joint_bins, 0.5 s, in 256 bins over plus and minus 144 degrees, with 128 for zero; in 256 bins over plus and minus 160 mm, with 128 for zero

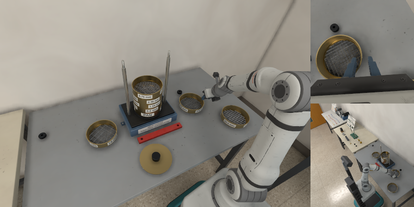R joints 32 7 125 23 19 -33, 500 -239 836, 50 -16 -85, -32 -95 0, 30. Torso joints 278. Base. Camera 68 422 1489, 59 -40 -70, -53 -85 3

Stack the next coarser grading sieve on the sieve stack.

127 134 127 133 123 123 70 128 128 128 128
